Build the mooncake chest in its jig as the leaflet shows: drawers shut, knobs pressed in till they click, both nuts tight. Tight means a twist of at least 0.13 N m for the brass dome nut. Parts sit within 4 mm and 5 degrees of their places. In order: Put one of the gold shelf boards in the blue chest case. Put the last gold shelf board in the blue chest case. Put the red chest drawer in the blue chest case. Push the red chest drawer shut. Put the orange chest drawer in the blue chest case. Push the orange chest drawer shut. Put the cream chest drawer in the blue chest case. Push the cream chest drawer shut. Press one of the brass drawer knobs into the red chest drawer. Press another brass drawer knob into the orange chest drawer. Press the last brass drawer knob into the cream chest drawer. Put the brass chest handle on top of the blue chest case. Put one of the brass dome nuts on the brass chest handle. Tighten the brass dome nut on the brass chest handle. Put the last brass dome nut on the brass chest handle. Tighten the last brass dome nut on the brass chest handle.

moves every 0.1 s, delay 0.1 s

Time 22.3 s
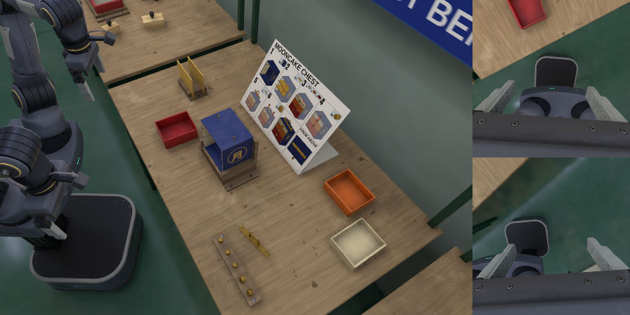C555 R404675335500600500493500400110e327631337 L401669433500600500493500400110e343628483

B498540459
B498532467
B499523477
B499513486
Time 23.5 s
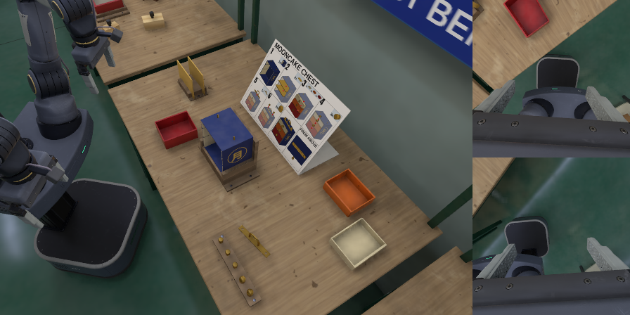C555 R395675340500600500483500402110e318631350 L407673445500600500475500403110e350628497

L523523545500513500500
L523523545500513499460
L523523545500514499460
L523523545500514500460
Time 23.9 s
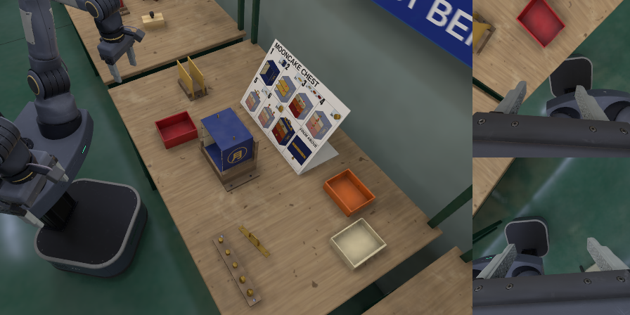C555 R395675340500600500483500402110e318631350 L417683463500600500457500410070e348629502

L523523544501513500460
L524524545501513499500
L523523545500514499500
L523523544500514500500
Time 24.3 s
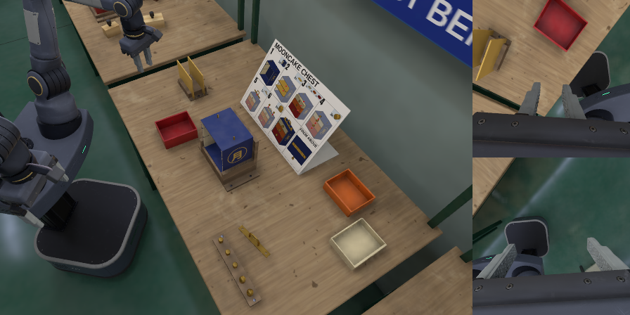C555 R395675340500600500483500402110e318631350 L427693481500600500441500419030e352630503

L524523545500513499500
L523523543500513499500
L523523544500513499500
L523525544501514500500
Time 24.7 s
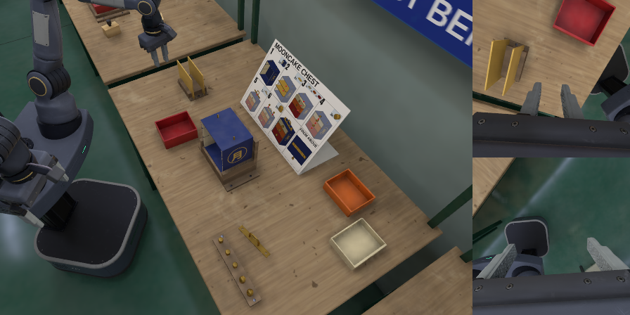C555 R395675340500600500483500402110e318631350 L437703499500600499427499432030e360632503

L523527543501513500500
L521530540500512499500
L519534537500511499500
L514536528500509499500
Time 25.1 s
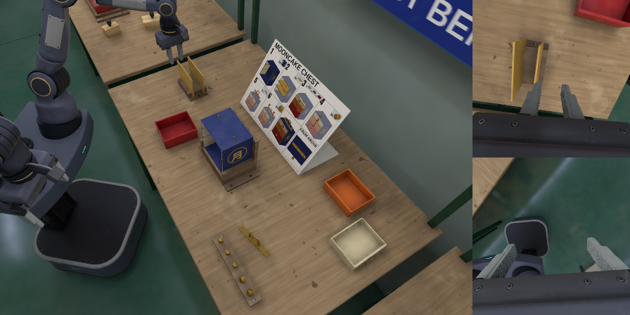C555 R395675340500600500483500402110e318631350 L447715516500600500416499446030e371638506

L508533516500506499500
L503521507
hold
hold
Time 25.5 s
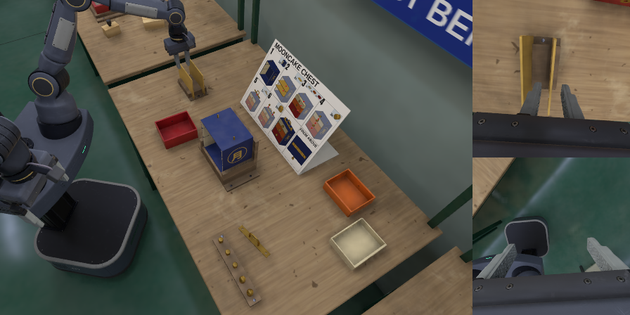C555 R395675340500600500483500402110e318631350 L449725520500600499413500451030e376642507

hold
L499499500
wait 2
L498498500
hold
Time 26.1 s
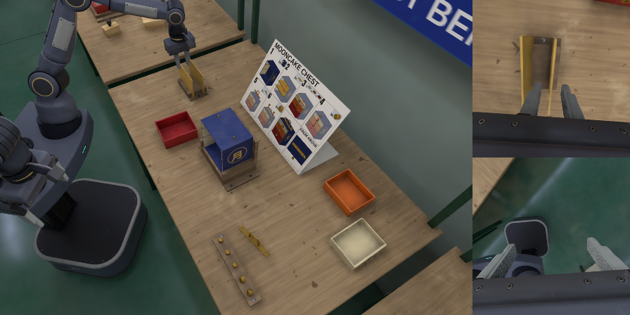C555 R395675340500600500483500402110e318631350 L449725520500600500413500450030e375641507

hold
hold
L500509499
L500518499501500501500
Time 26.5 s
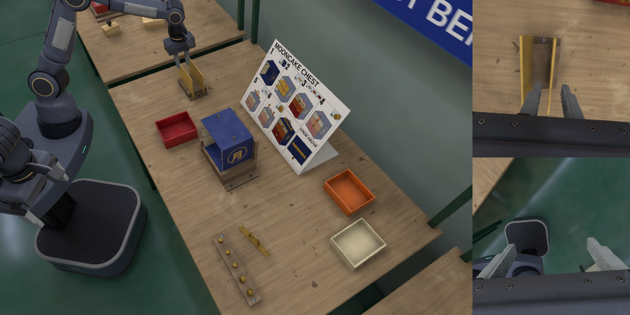C555 R395675340500600500483500402110e318631350 L449725520500600500413500450030e375641507

L500520499
L500516499
L499513500
L499512500
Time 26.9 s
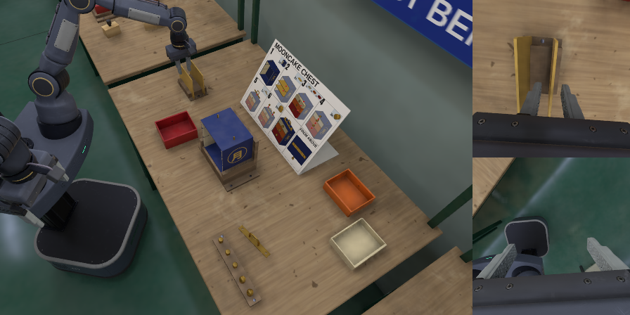C555 R395675340500600500483500402110e318631350 L449733520499600500413500450030e378643507

L499507500
L499502499
hold
L499499500500500499470
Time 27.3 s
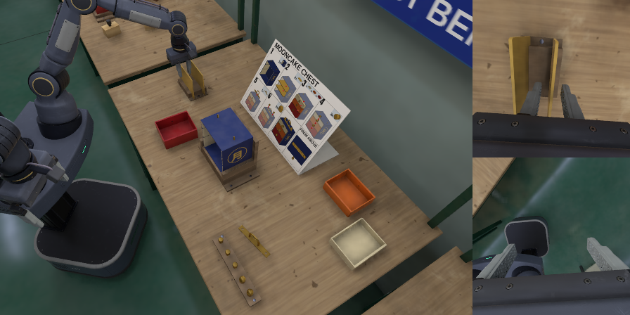C555 R395675340500600500483500402110e318631350 L449735520499600500413500450030e379644507

L499499500
hold
hold
hold
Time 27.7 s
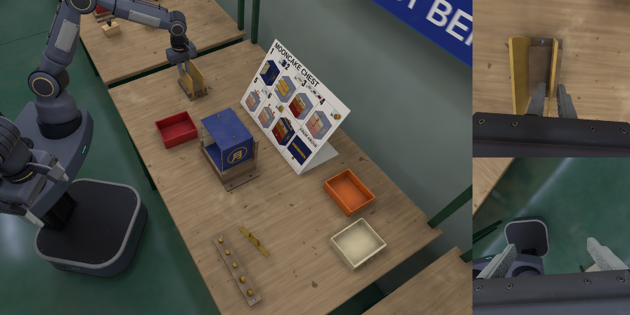C555 R395675340500600500483500402110e318631350 L449735520500600500413500450004e379644507

hold
L499498500
L499490500
L499479500
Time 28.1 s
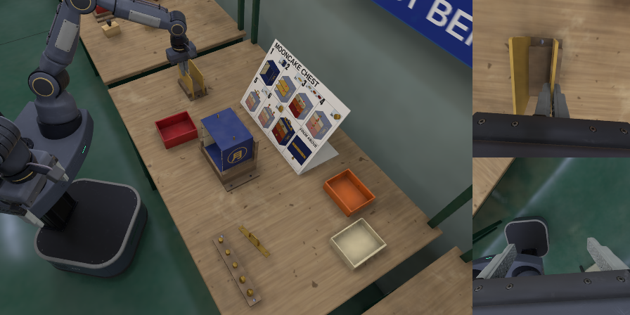C555 R395675340500600500483500402110e318631350 L449734520500600500413500450003e378643507

L499468499
L499461497
L498452492501500498500
L497447485502500496500
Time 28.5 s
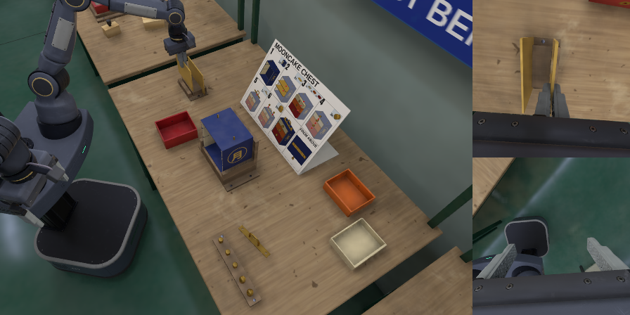C555 R395675340500600500483500402110e318631350 L449719518501600501413501450003e373640506

L496449473504500493500
L495457463506500491500
L494467454507500489500
L493476450507500488500
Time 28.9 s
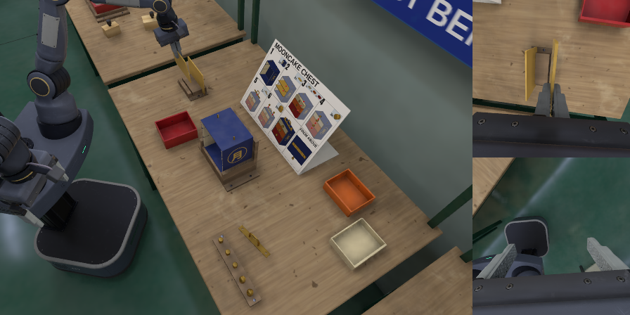C555 R395675340500600500483500402110e318631350 L447701504514599508414516451003e362633503

L492485447507500487500
L492491445508500486500
L493496445508500486500
L494500443509500485500
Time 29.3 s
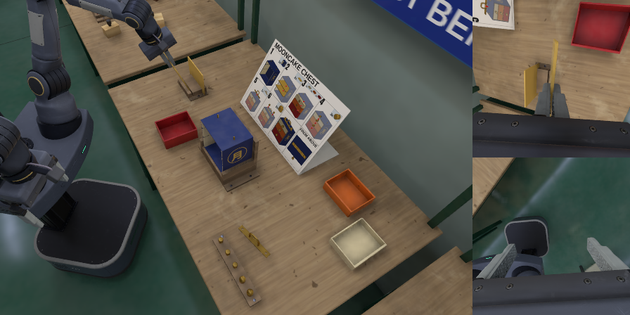C555 R395675340500600500483500402110e318631350 L444697482532593519420537454003e354630500

L495503444509500485500
L496505444509500484500
L497507445509500484500
L499509445509500483500
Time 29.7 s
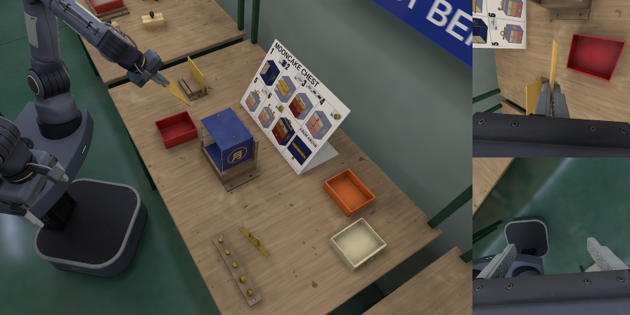C555 R395675340500600500483500402110e318631350 L443699459552580531431560461003e357629491

L501512448510500483500
L503515449510500482500e517506444
L506517451510500482500
L508518454510500482500
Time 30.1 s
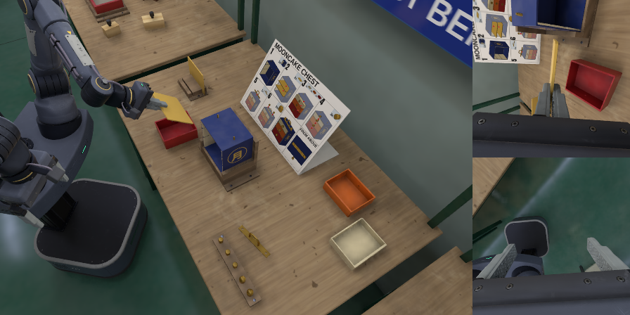C555 R395675340500600500483500402110e318631350 L444705438570559541448580471003e364631469

L510521458510500483500
L512524460510501482500
L514526463510501482500
L515527464510500482500
